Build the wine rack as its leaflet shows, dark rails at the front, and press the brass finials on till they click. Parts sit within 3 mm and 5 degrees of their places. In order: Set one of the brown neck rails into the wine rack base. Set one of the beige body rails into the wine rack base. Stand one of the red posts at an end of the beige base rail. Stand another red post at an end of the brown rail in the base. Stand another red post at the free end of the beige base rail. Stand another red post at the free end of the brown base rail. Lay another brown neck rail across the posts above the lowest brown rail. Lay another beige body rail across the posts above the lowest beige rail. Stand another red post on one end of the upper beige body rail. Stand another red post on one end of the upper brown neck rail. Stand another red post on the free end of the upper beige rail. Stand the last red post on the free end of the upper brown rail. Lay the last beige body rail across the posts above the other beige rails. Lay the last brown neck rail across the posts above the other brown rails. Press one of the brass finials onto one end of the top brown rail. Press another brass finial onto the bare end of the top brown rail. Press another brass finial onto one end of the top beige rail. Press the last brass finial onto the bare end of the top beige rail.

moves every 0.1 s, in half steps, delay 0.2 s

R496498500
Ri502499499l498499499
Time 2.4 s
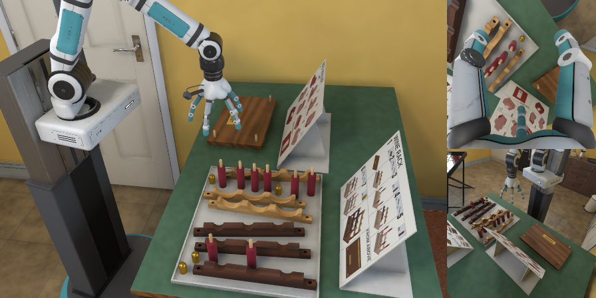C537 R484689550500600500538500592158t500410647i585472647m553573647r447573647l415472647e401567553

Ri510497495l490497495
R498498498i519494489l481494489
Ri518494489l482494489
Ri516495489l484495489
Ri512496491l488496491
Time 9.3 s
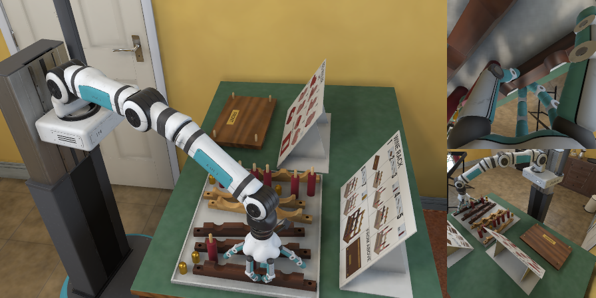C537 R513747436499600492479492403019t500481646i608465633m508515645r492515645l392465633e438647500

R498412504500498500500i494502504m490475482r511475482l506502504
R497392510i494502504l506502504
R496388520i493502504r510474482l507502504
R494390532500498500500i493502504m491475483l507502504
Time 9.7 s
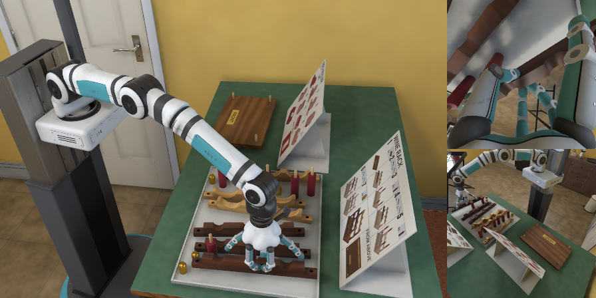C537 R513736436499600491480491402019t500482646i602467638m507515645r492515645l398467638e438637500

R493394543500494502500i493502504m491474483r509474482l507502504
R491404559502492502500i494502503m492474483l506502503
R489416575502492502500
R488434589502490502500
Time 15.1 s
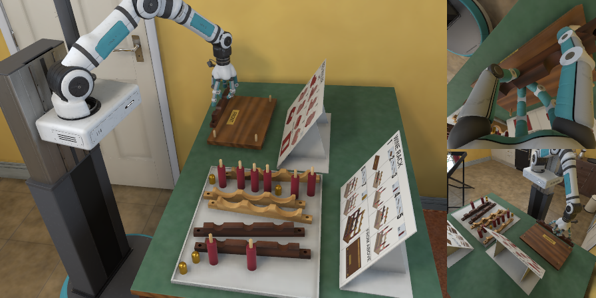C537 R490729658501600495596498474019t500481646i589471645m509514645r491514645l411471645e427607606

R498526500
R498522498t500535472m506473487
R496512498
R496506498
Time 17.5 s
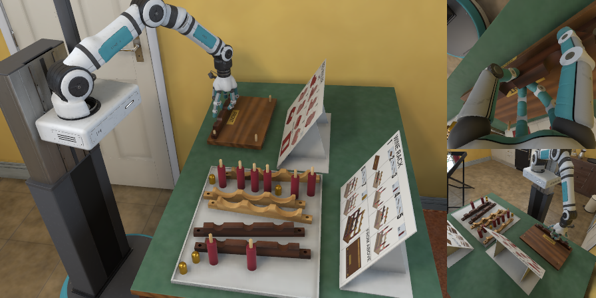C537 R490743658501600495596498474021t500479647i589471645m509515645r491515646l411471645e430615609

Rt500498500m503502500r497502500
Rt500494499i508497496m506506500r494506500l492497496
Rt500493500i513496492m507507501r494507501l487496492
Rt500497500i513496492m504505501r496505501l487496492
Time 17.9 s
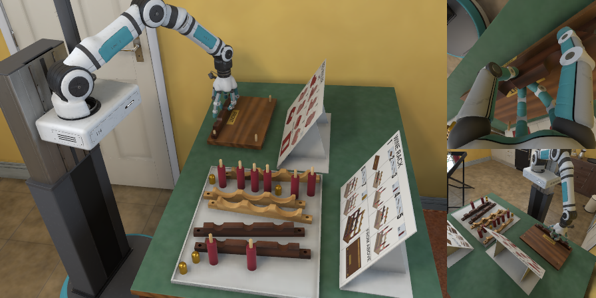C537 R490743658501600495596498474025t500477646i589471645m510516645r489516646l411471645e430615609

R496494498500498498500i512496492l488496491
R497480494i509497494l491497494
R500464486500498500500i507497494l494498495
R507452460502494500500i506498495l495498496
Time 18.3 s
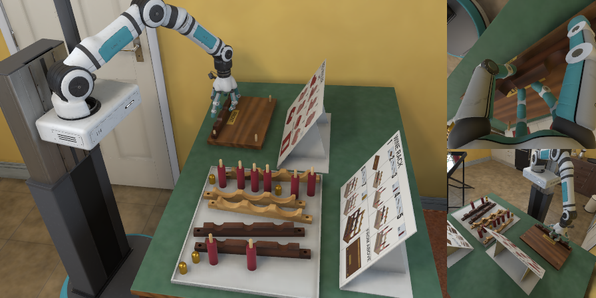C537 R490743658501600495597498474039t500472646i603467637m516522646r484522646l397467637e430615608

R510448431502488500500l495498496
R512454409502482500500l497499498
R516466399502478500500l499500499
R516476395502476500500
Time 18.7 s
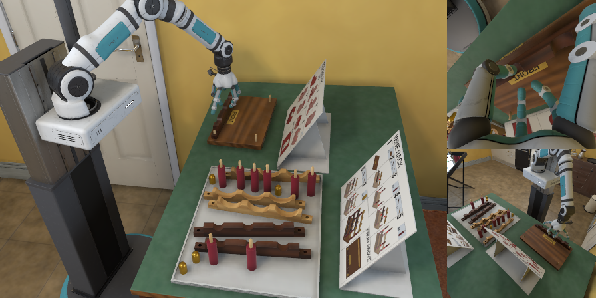C537 R491736652501600496597498478039t500472646i611464631m516522646r484522646l390464631e429606603

R516480393502474500500l499500499
R516480393502470500500
R516480393504468500500
R516480393504468498500
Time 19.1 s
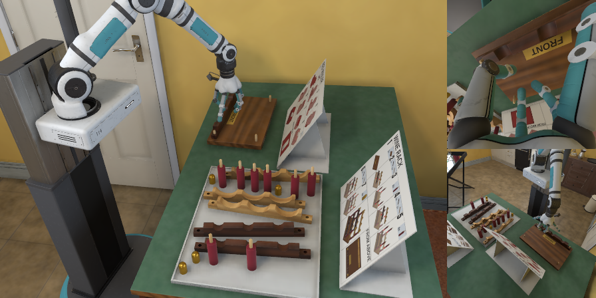C537 R495729628502600499600498497039t500473646i613464629m516522646r484522646l388464630e430596590

R516482393502466498500
R516480393502464498500
R516480393502464498500
R516480395504464496500
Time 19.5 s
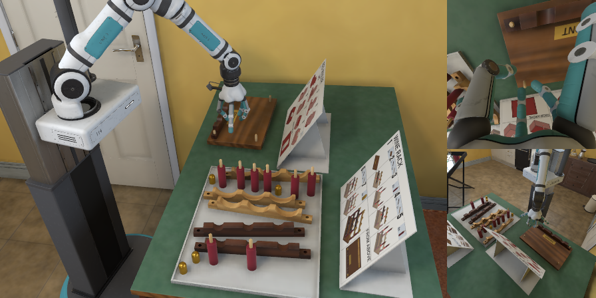C537 R499725605502600502598497521039t500473646i612464629m516522646r484522646l387464629e430590578

R514482395504462496500
R516482395502462496500
R516482395502462496500
R516480395502464496500
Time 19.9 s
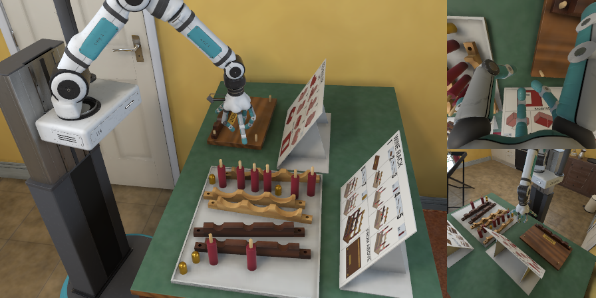C537 R503721582503600506588494547039t500473646i612464629m516522646r484522646l387464629e430586565

R514480393502464496500
R516480393503464494500
R516482393503464494500
R516482393503466494500
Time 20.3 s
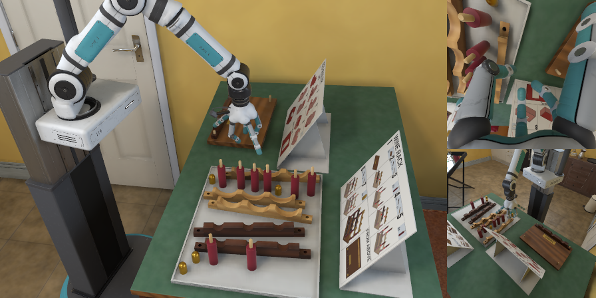C537 R507718559504599510572491569039t500473646i612464629m516522646r484522646l387464629e430585554

R516482395502468496500
R516482395500470496500
R516486393501472494500
R516500393503476494500
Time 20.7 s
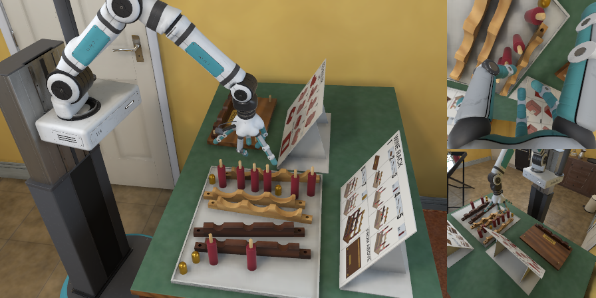C537 R511714536504599514552486584039t500473646i612464629m516522646r484522646l387464629e430587543

R514520397502478496500
R512548413500482496500
R510570431500488496500
R505586454500494498500
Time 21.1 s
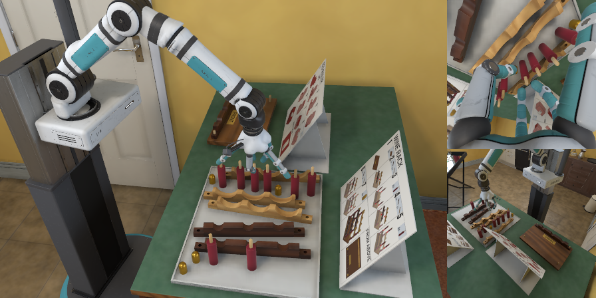C537 R515715514505599516534483592039t500473646i612464629m516522646r484522646l387464629e433594531

R501588474498496498500
R499572490
R498548498
R498522500
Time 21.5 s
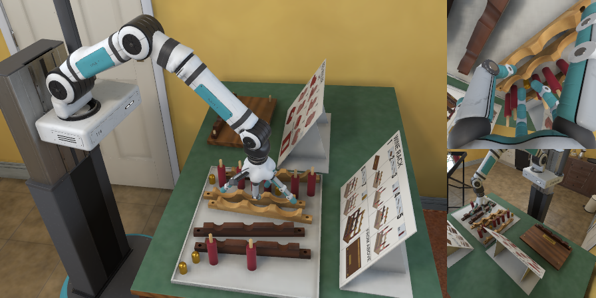C537 R517732503505598517528482594039t500473646i612464629m516522646r484522646l387464629e440607524

hold
R498498500
hold
hold
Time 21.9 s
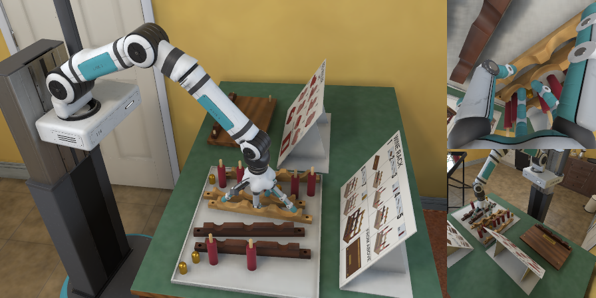C537 R517739503505599516527483595039t500473646i612464629m516522646r484522646l387464629e442611523

hold
R498514498
R498534498
R498544500
R496544500
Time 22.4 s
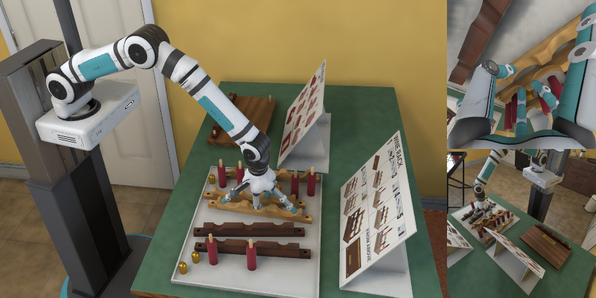C537 R517741502505599516527483595039t500473646i612464629m516522646r484522646l387464629e442612523

R496538500500500500500
R498528500
R498516500
hold
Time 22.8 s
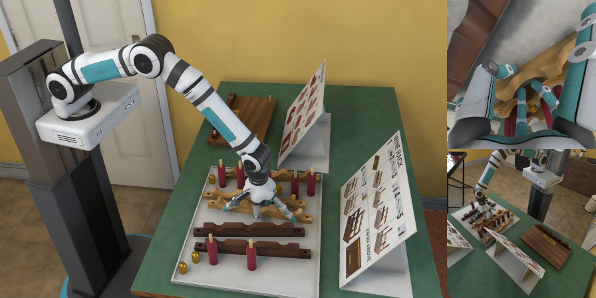C537 R517750502505599516528483595039t500473646i612464629m516522646r484522646l387464629e445618522

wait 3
Rt500501500m500499500r501499500
Rt500504500m498496500r503496500
Rt500507500m496494500r505493500
Rt500510500m494492500r506491500
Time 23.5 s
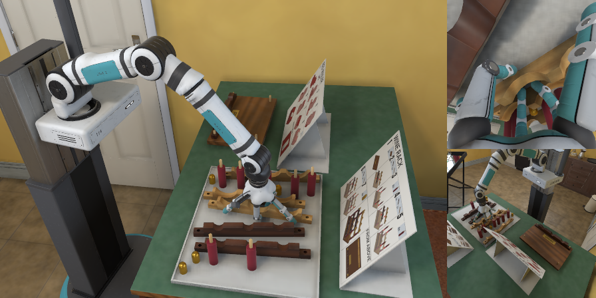C537 R517752502505599516528483595038t500473646i612464629m516522646r484522646l387464629e445620521

Rt500503499m498498499r502497499l501500501
Rt500513493i497501503m493490494r507490493l504501504
Rt500524482i494502505m487481485r513481484l506502505
Rt500531476i494502505m484477481r516476480l506502505
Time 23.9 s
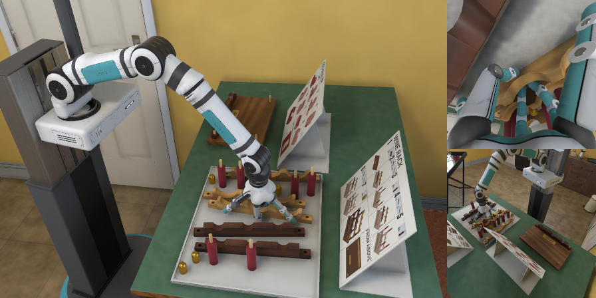C537 R517752502505599516528483595025t500479646i612464630m512517646r488517647l387464629e445620521

R498496500i494502505m487478483r513477482l506502505
Ri494502505l506502505
Ri494502505m489477484r511476484l506502505
Ri494502504m490477484r510476484l506502504
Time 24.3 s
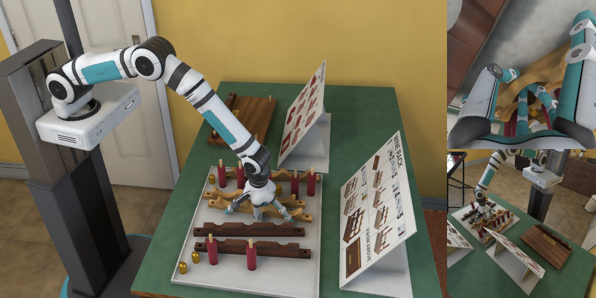C537 R517752503505599516528483595019t500482644i606466635m508515644r493515644l394466635e445620521

Rl505502504
R498494500
R498478500i496501502m490476484r509475483l503501502
R498456500i495502503m491476484l500499499
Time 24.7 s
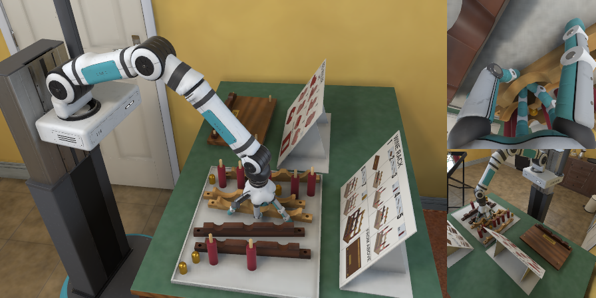C537 R517752503505599516528483595019t500482644i599468641m508515644r493515644l401468640e445620521

R498428504
R497406512500502500500t500530477i495501502r508475483
R499394524500506502500
R502394536500508502500i497501501m492476484r508475484l495499497
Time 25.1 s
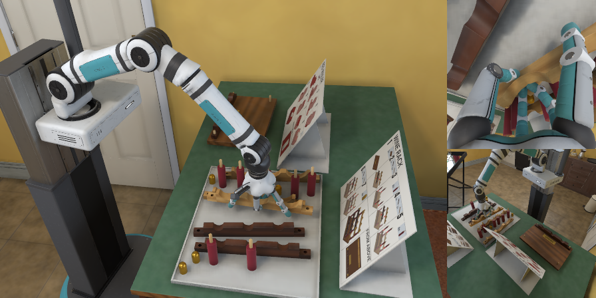C537 R517741503505599516528483595019t500482644i594470643m508515644r493515644l405469643e443614523

R504404555500510502500i498501501
R504416571500516502500
R506436589500522504500m493475485r507475484
R507454599500528504500
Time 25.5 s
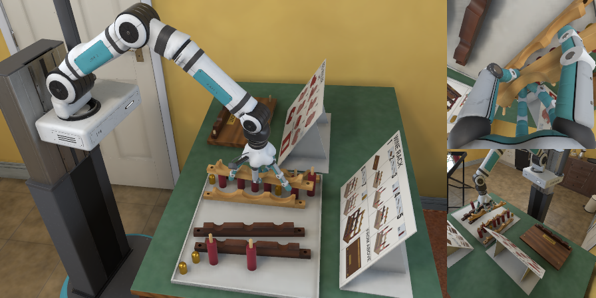C537 R518720513506599515535484592019t500482644i590471645m508515644r492515644l402468641e437599529

R508476606499532506500
R506492607499536506500m493475484r506474484
R506504605500538504500
R506508601500538504500
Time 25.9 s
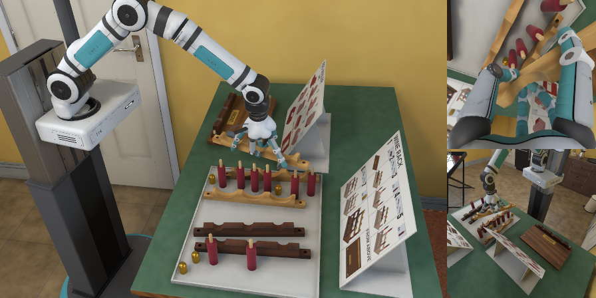C537 R520712535505599513554486583019t500481645i589471645m509515644r492515644l400468640e434591541

R507510597500538504500m494475484r505474484
R505512593500538502500
R505512593500538502500
R506510591500538502500m495475485r504474485
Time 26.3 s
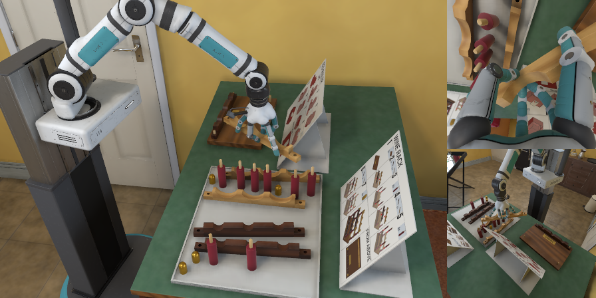C537 R522714557505599510576489564019t500481645i589471645m508514644r492514644l400468640e436592551

R506510591498540502500
R505512593498540502500
R505510595500538502500m496475485
R505510593500538502500
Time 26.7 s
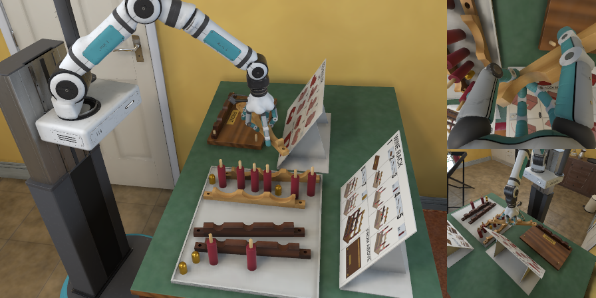C537 R524718577506600507591492540019t500481645i589471645m508514644r492514644l400468640e437594561

R505512595500538502500
R506512601500538500500t500531476m497475485r503475485
R506514605500538500500
R506516607500536500500
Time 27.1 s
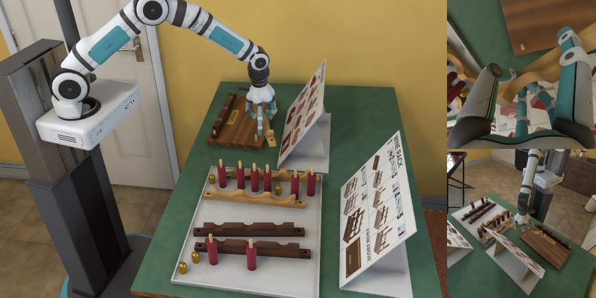C537 R526721598506600504599493512019t500481645i589471645m509514644r492514644l400468640e440600572

R508522606500534500500m498475485r502474485
R506526605500530500500
R505532597500526498500
R504538585500520498500
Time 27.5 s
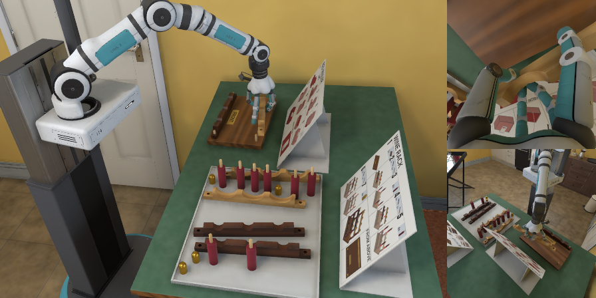C537 R528726621506600501599494486019t500481645i589471645m509514644r492514644l400468640e442610584

R504540557500512498500m499475486r501474486
R501536530502506498500
R497518510
hold
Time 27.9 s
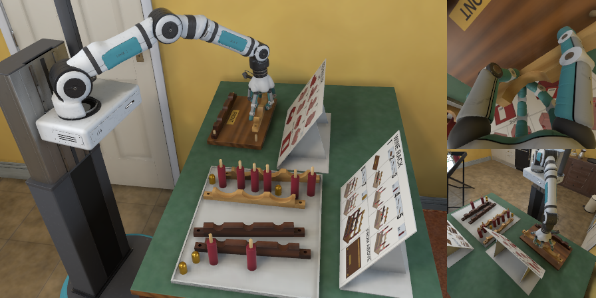C537 R529735637507600500596493473019t500481645i589471645m509514644r491514644l400468640e444624594

R498496498
R498496498500500500500m500475486r500474486
hold
hold
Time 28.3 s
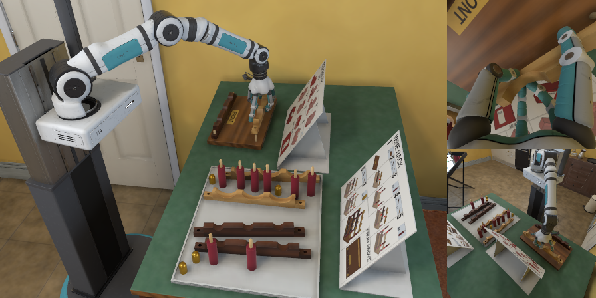C537 R529736638507600501596493473019t500481645i589471645m509514644r491514644l400468640e444626595

R498498498498500500500t500532475m501475486r499474486
R500500498496500502500
R500506500
R498510500
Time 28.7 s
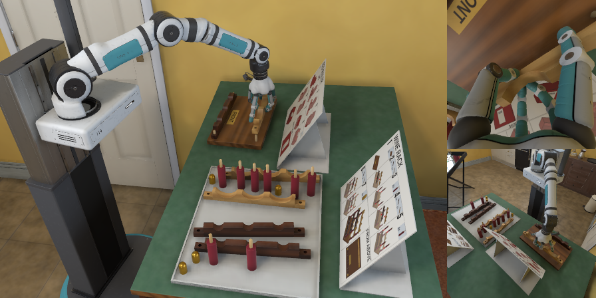C537 R530736638507600499596493473019t500480645i589471645m509514644r491514644l400468640e444627595

R496510498m501475487r498474487
R496510498
R496512498
R498510500
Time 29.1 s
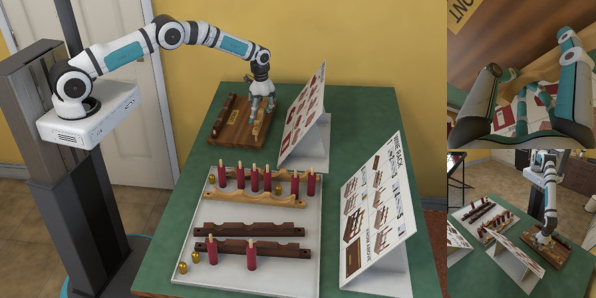C537 R530739638506600498596494473019t500480645i589471645m509514644r491514644l400468640e445630595

R498506500m502475487r497474487
R498504500
R496502498
hold
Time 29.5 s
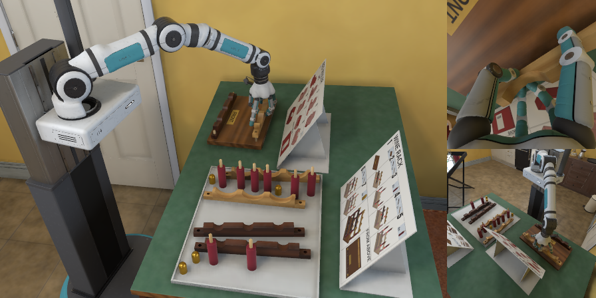C537 R530742638506600498596494473019t500480645i589471645m509514644r491514645l400468640e445632596

Rm503475487r496474487
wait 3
R498502500
R498510500m504475487r495474487
R496516498
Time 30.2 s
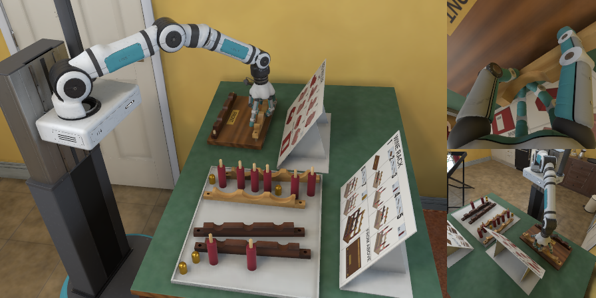C537 R530742638506600498596493473019t500480645i589471645m510514644r491514645l400468640e445633596

R496516498
R496514498
R496512500
R496508500
